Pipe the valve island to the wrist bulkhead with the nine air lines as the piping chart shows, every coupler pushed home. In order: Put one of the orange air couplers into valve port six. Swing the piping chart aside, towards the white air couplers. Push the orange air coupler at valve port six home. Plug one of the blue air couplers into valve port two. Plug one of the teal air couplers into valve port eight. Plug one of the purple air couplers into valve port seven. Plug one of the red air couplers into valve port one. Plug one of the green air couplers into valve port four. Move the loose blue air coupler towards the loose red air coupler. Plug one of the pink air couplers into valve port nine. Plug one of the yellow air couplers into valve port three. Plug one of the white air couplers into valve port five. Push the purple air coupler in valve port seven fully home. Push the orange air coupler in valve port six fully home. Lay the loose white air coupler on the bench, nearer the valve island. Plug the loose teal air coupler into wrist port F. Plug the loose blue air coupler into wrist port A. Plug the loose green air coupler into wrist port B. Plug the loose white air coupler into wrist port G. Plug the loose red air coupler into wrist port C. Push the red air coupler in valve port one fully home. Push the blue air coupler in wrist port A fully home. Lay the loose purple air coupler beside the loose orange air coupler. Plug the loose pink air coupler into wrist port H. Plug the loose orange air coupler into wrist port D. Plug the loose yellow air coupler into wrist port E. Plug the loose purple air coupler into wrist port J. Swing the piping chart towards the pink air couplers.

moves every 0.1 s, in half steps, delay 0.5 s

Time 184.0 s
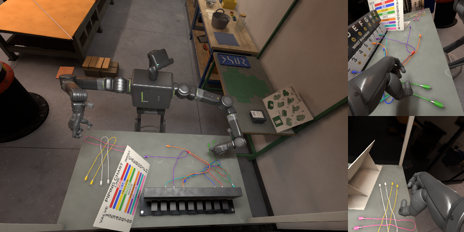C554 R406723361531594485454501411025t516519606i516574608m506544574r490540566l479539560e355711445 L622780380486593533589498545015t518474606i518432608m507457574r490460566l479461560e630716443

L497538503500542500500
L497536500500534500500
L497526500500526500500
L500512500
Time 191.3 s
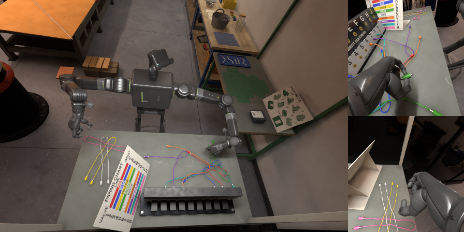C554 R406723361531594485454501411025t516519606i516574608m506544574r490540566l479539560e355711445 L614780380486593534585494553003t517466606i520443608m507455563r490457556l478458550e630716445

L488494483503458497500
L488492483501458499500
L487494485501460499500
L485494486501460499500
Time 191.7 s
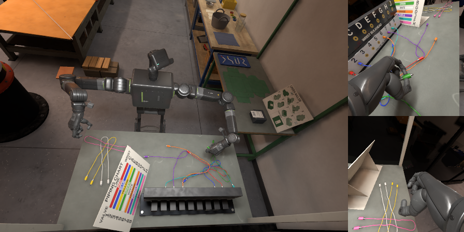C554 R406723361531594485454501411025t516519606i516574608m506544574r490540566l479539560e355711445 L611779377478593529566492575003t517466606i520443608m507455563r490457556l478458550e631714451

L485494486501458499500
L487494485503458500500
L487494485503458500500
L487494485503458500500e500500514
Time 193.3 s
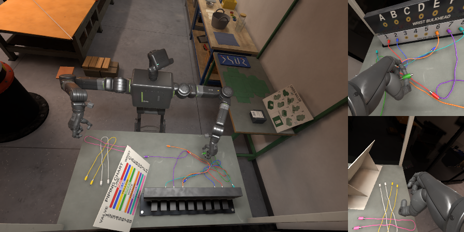C554 R406723361531594485454501411025t516519606i516574608m506544574r490540566l479539560e355711445 L600776364462593500460484590003t517466606i520443608m507455563r490457556l478458550e631710460

L485502469501458501500
L485502466501458501500
L486504462503458503500
L487504458503458503500e487516432
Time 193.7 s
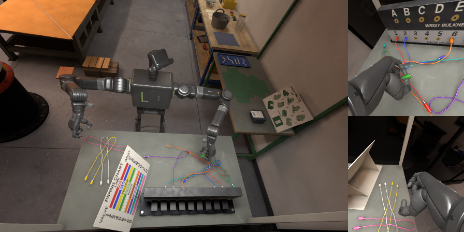C554 R406723361531594485454501411025t516519606i516574608m506544574r490540566l479539560e355711445 L597775359462592490437482575002t517466606i520443608m507455563r490457556l478458550e631712455

L486508454501458501500
L486510448501458501500
L486514442501458501500
L487516435501458501500
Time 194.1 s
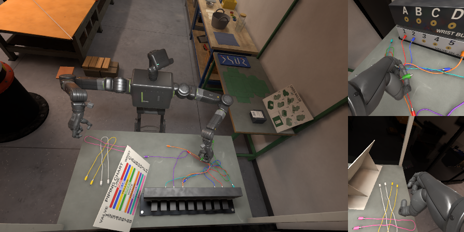C554 R406723361531594485454501411025t516519606i516574608m506544574r490540566l479539560e355711445 L594776353465592481418480554002t517466606i520443608m507455563r490457556l478458550e630716445

L487520430501458501500t501492496i500510495
L486524424500458503500t501493497i500509496
L489528424500464503500t501492496i501509495e445520418
L492532424499470501500i502509495
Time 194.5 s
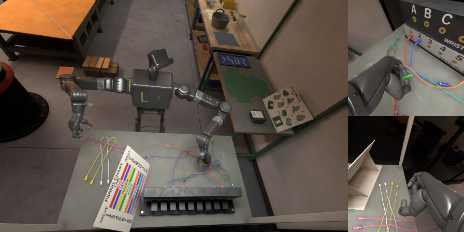C554 R406723361531594485454501411025t516519606i516574608m506544574r490540566l479539560e355711445 L592778343470592473407478528002t517466606i520444608m507455563r490457556l478458550e626720431

L496534428500480500500
L498538438500490500500t501490495i502511494
L501534452t502488494i502512493
L503526465t502487493i503513492
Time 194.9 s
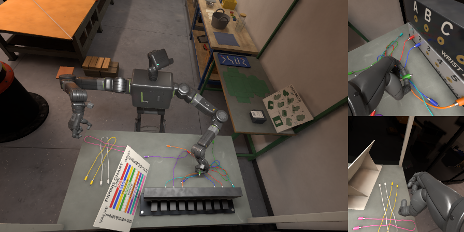C554 R406723361531594485454501411025t516519606i516574608m506544574r490540566l479539560e355711445 L590782329477591466403476501002t517466606i518444609m507455563r490457556l478458550e618725414

L502514480t503485492i503514491
Lt502489494i501511494
Lt502493496i502507496
hold
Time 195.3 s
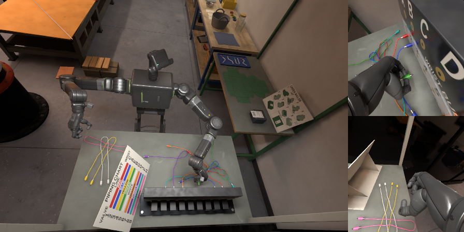C554 R406723360531594485454501411025t516519606i516574608m506544574r490540566l479539560e355711445 L589789315481591464404476489002t517466607i519444608m507455563r490457556l478458550e607729401

hold
Li500509495
L501498501
L503498503
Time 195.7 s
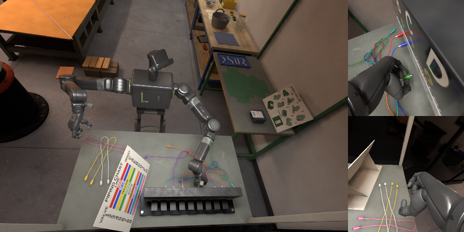C554 R406723360531594485454501411025t516519606i516574608m506544574r490540566l479539560e355711445 L589792311481591464404476489002t517466607i520444608m507455563r490457556l478458550e603731398

hold
hold
hold
hold
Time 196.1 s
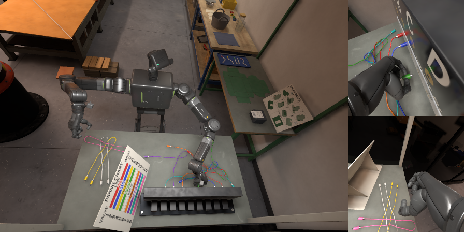C554 R406723360532594485454501411025t516519606i516574608m506544574r490540566l479539560e355711445 L589792311481591464404476489002t517466606i519444609m507455563r490457556l478458550e603731398

hold
hold
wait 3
L501498496
L501498490
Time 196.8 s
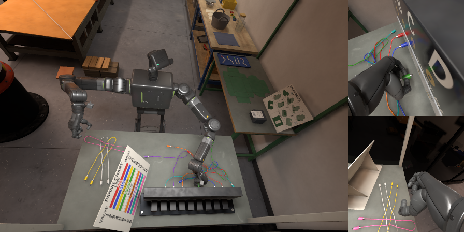C554 R406723360532594485454501411025t516519606i516574608m506544574r490540566l479539560e355711445 L590792311481591464404476489002t517466606i519444609m507455563r490457556l478458550e604731398

L501496484501500501500
L501496484
L502498486
L501498487
L502498489
L501498487
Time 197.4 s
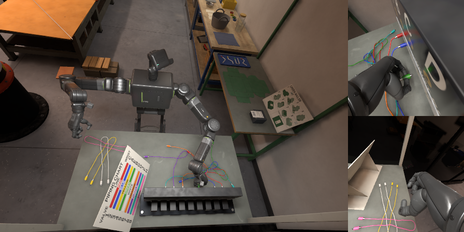C554 R406723361532594485454501411025t516519606i516574608m506544574r490540566l479539560e355711445 L590792310481591464404476489002t517466606i519444609m507455563r490457556l478458550e603731398

L501498487
L500496486t501492496i502510494
L497496486t501491496i502512493
L495498485t502489495i502513492
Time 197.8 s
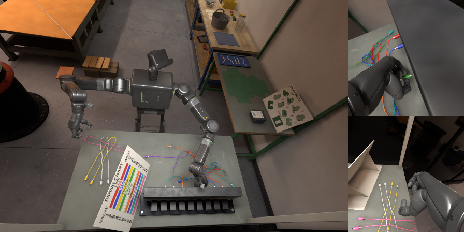C554 R406723360532594485454501411025t516519606i516574608m506544574r490540566l479539560e355711445 L590792307481591465404475489002t517466606i519443609m507455563r490457556l478458550e601731396

L497496486t503488494i501514491
L497494486t504486493i501515490
L500496489t505485492i503517489
L500498489
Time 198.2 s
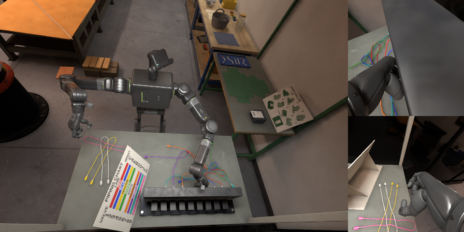C554 R406723361532594485454501411025t516519606i516574608m506544574r490540566l479539560e355711445 L590792306481592465404476489002t516466606i520443609m507455563r490457556l478458550e599731394

L498500487t506485492
L497502489
L495500487
L495498487
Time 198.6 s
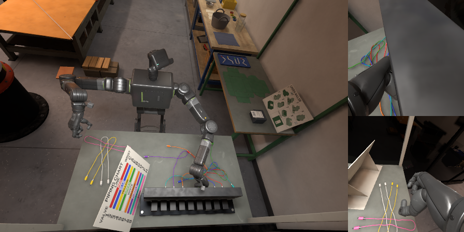C554 R406723361532594484454501411025t516519606i516574608m506544574r490540566l479539560e355711445 L590792305481592465404476489002t514465606i519443608m507455563r490457556l478458550e598731393

hold
hold
L494496495
L493496499e503492500
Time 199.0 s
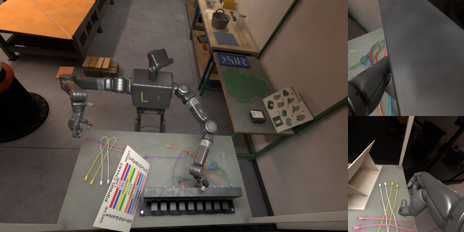C554 R406723361532594484454501411025t516519606i516574608m506544574r490540566l479539560e355711445 L590792305481592465404476489001t514465606i519444608m507455563r490457556l478458550e597731393

L493496496
L493496490
L491496486
L490496485
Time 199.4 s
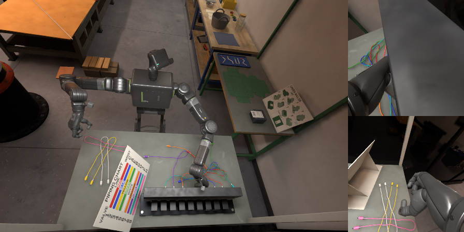C554 R406723361532594484454501411025t516519606i516574608m506544574r490540566l479539560e355711445 L590792305481592465404476489001t514465606i519443608m507455563r490457556l478458550e597731393

L490496485
L490496485
L493496487
L494496489
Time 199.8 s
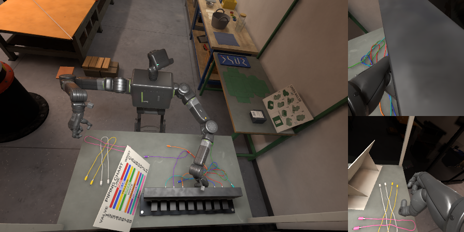C554 R406723361531594485454501411025t516519606i516574608m506544574r490540566l479539560e355711445 L590792305481592465404476489002t515465606i519443608m507455563r490457556l478458550e598730393

L497496489
L500496489
L501496490
L504496490
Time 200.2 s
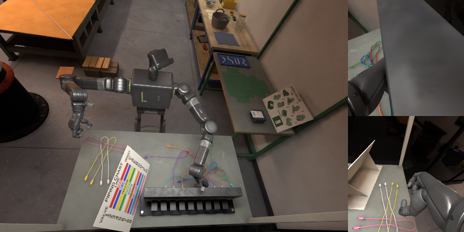C554 R406723361531594485454501411025t516519606i516574608m506544574r490540566l479539560e355711445 L590792304481592465404476488001t515465606i519443608m507455563r490457556l478458550e597730392

hold
L501496490
L498498490
L495498490
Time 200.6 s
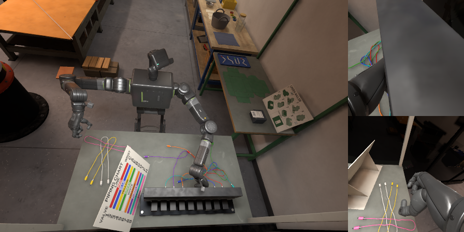C554 R406723361532594484454501411025t516519606i516574608m506544574r490540566l479539560e355711445 L590792304481592465404475489001t515465606i519443608m507455563r490457556l478458550e597730392

L493496490
Lt506485493
hold
L495496490
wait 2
L497498489
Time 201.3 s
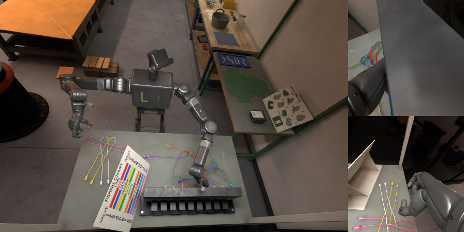C554 R406723361532594484454501411025t516519606i516574608m506544574r490540566l479539560e355711445 L590792304481592465404476489001t515465606i519443608m507455563r490457556l478458550e597730392

L497498486
hold
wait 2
L497496489
L497498497
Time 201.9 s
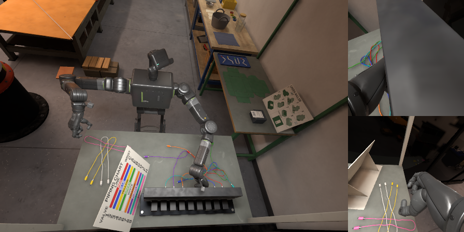C554 R406723361531594484454501411025t516519606i516574608m506544574r490540566l479539560e355711445 L590792304481592465404476489002t515465606i519443608m507455563r490457556l478458550e597730392

L497498503
L497498506
hold
L497498503
hold
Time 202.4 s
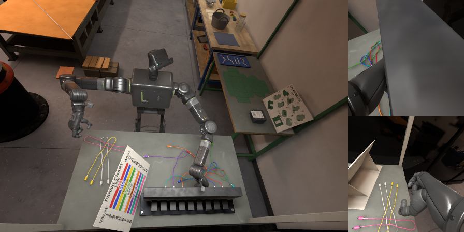C554 R406723361532594484454501411025t516519606i516574608m506544574r490540566l479539560e355711445 L590792304481592465404476489002t515465606i519443608m507455563r490457556l478458550e597730392

hold
L497498503
L497498506
hold
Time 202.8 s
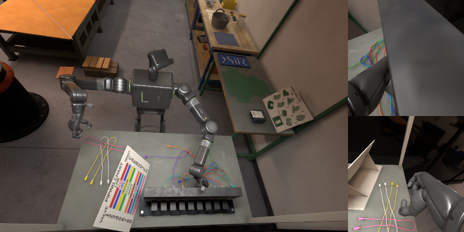C554 R406723360531594485454501411025t516519606i516574608m506544574r490540566l479539560e355711445 L590792304481591464404475489002t517466606i519444608m507455563r490457556l478458550e598730393

hold
hold
L497498503t502492497i501509495
Lt499500500i500501500
L499498501t500501500i500499500
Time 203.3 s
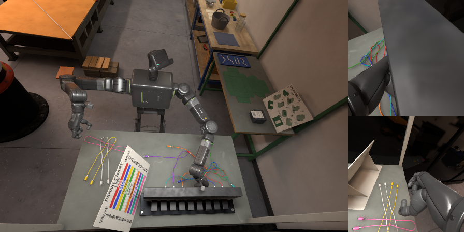C554 R406723360531594485454501411025t516519606i516574608m506544574r490540566l479539560e355711445 L590792304481591465404475489002t517466606i519444608m507455563r490457556l478458550e598730393

Lt500502500i500499500
Lt500503500i500499499
L499496501t500503501i500498499
L502492504t500507501i499490499m500501504r500502504l500501503
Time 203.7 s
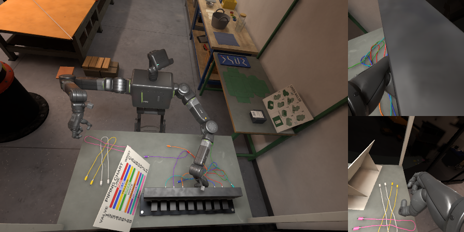C554 R406723360531594485454501411025t516519606i516574608m506544574r490540566l479539560e355711445 L590792304481591465404475489002t517466607i518443608m507455563r490457556l478458550e598730393

L503484508i499489499m500502507
L508470518501502499500t500502499i499493499m500502507r500502507l501502506
L508458529500506497500i499499500m499500506r500500504l501501503
L506450547500516494500t500499499i500502500m499500505r500500504e551472540
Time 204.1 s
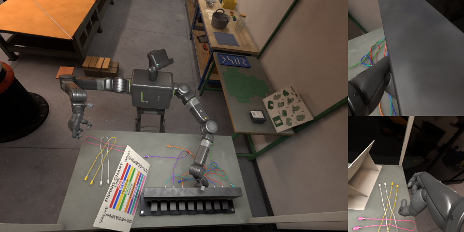C554 R406723360532594485454501411025t516519606i516574608m506544574r490540566l479539560e355711445 L590792305481591465404475489007t517469607i518441609m507455563r490457556l478458550e598731393

L500452564501526490500l500500502
L495452572501532487500r500500502
L492458572500534486500r500500502
L493464560500530489500l501500501
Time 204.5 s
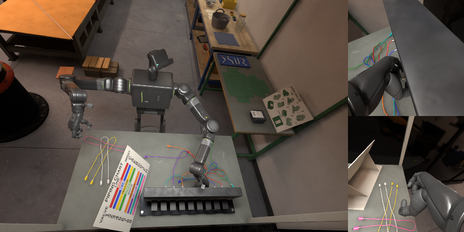C554 R406723360532594485454501411025t516519606i516574608m506544574r490540566l479539560e355711445 L590788307481592465403476490016t517474607i517430607m507457570r490459562l478460556e600730394

L496474545500522492500r500501501l501500501
L498486523500512497500
Ll500501501
L500500500
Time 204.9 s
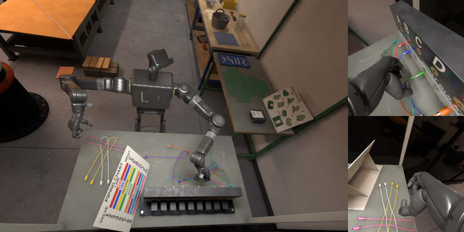C554 R406723361532594485454501411025t516519606i516574608m506544574r490540566l479539560e355711445 L590779319482593468402483507014t517474606i517432608m506457574r490459565l478460558e610725403

hold
hold
B499503500
B495512500
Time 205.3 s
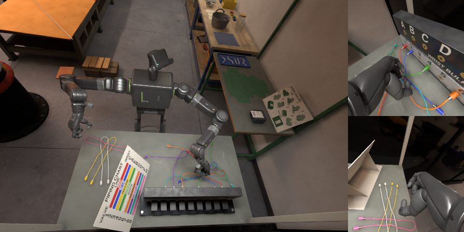C554 R406723361532594485454501411025t516519606i516574608m506544574r490540566l479539560e355711445 L589774326482594470403488520014t517473606i517432608m506457574r490460566l479460559e617722411

B489525500
B484537500
B480547500
B477554500
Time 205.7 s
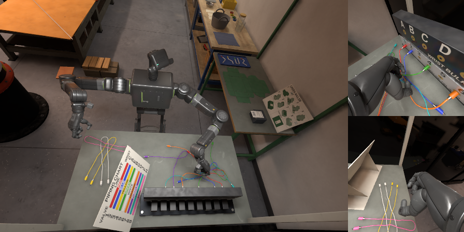C554 R406723361532594485454501411025t516519606i516574608m506544574r490540566l479539560e355711445 L589774326482594470403488520014t517473606i517432608m506457574r490460566l478461560e617722411

L501498501 B475557500
B475557500
B477554500
B480547500
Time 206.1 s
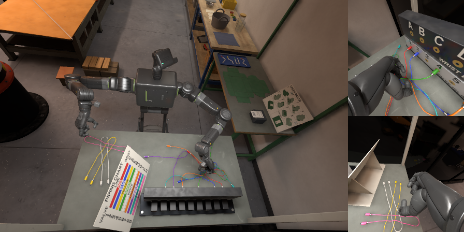C554 R416723366532594485454501411025t516519606i516574608m506544574r490540566l479539560e364711449 L600774331482594470403488520014t517473606i517432608m506457574r490460566l478461560e626722416

B484538501
B489526500
B494513500
hold
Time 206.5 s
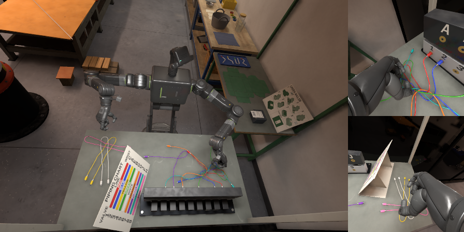C554 R441723378531594485454501411025t516519606i516574608m506544574r490540566l479539560e387711461 L624774343482594470403487520014t517473606i517432608m506457574r490460566l478461560e649722427

hold
hold
hold
hold
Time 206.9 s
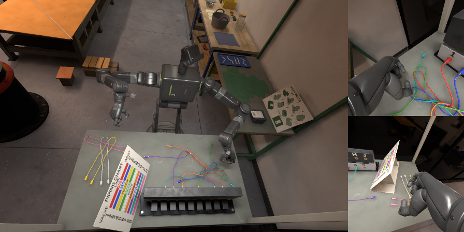C554 R456722385531594484454500411025t516519606i516574608m506544574r490540566l479539560e404711469 L639774351481593470403487520014t517473606i517432608m506457574r490460566l478461560e665722435

hold
hold
hold
R522512485500498500500i500499500
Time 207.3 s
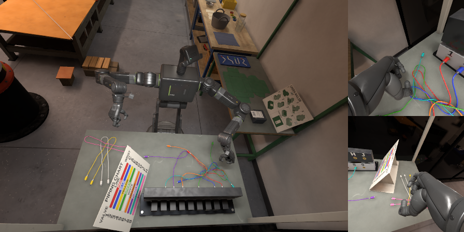C554 R454723384532594485454501411025t516519606i516574608m506544574r490540566l479539560e404711469 L637774350482594470403488520014t517473606i517432608m506457574r490460566l478461560e666722435

R549524469500494500500t501504500i501495500
R575536453500490500500
R588542445500488500500i501495500
R595546441500488500500t500502500
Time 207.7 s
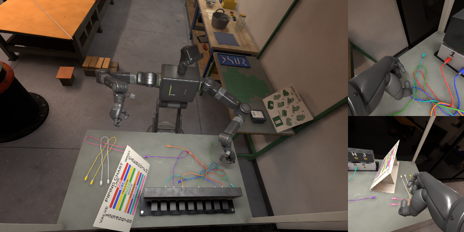C554 R455723384531594485454501411025t516519606i516574608m506544574r490540566l479539560e404711469 L638774350482594470403488520014t517473606i517432608m506457574r490460566l478461560e666722435

R595546441499488499500t500503500i500499500
R595546441499490499500t500501500e543442405
R595546441499490499500t500501499i500497499r500500499l500500499e551448402
R593544439499488499500t500501500i499500500r499500500l501500500e559458402
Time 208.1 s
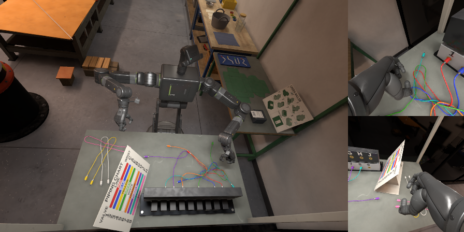C554 R465728378532594486458501409019t517523606i517569608m506544574r490540566l479539560e405705463 L638774350482594470403488520014t517473606i517432608m506457574r490460566l478461560e666722435

R595546441499488499500t500502500i500498500r500500499
R593546442499488499500t500501501i500501501r500500501
R590544442497490500500
R592544441497490500500e578502414
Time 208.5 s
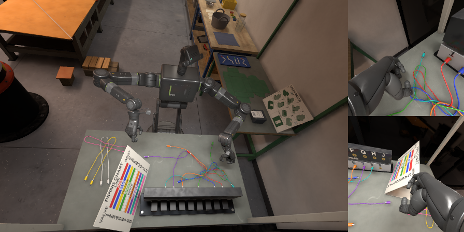C554 R483738366533594489465501406016t517525606i517568607m506544574r490540566l479539560e411694446 L638774350482594470403488520014t517473606i517432608m506457574r490460566l478461560e666722435

R592544441499488499500e581510420
R593544442499488499500e584516425
R592544441499490499500e586522433
R592544441497490500500e589528438
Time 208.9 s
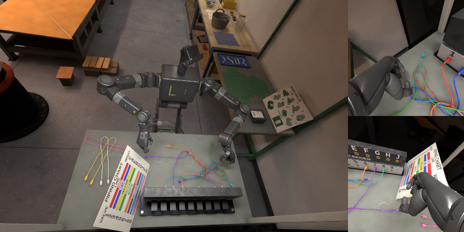C554 R502747354534594492473501404014t517527606i517567608m506544574r490540566l479539560e424688427 L638774350482594470403488520014t517473606i517432608m506457574r490460566l478461560e666722435

R592544441497488500500e590532445
R592544441499488499500e598536449
R590544439497490497500e599540456
R589546441497490497500
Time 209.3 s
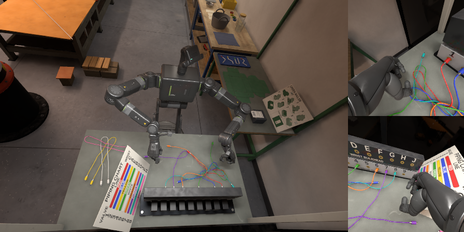C554 R520756343535594495481501402014t517527607i517567608m506544574r490540567l479539560e440689411 L638774350482594470403488520014t517473606i517432608m506457574r490460566l478461560e666722435

R588550442497488500500
R575564450497488500500
R562576457499490499500
R535574475499494499500
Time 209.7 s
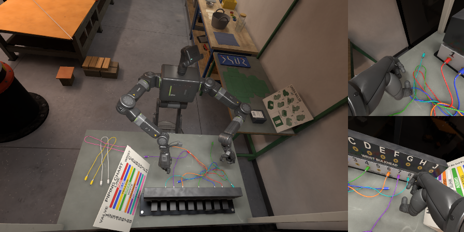C554 R538766331535594498489502401014t517527607i517567608m506544574r490540567l479539560e458695399 L638774350482594470403488520014t517473606i517432608m506457574r490460566l478461560e666722435

R512562490499496499500e533548500
R496536499e510524501
Re506508500
R494496500497500500500
